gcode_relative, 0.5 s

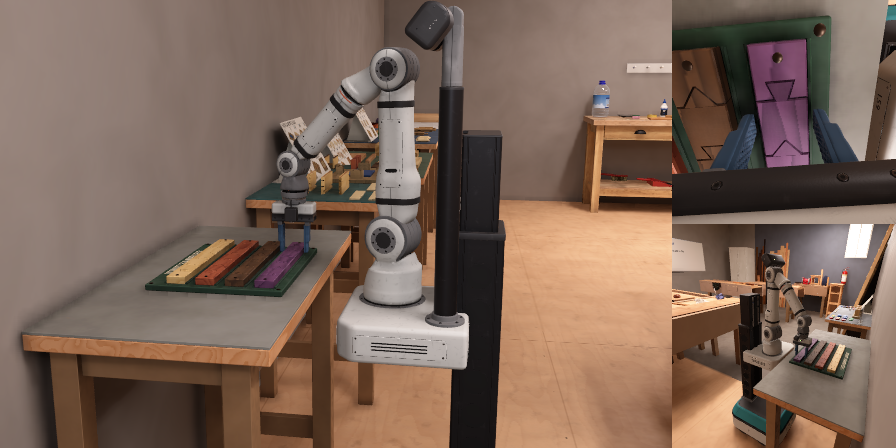R 332 -87 36, 0 1 -100, -100 -2 0, 54. Base. Camera -129 1768 505, 18 -96 -21, -98 -18 0

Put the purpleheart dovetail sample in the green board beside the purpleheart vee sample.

G91 G1 X-1.3 Y-20.1 Z86.0
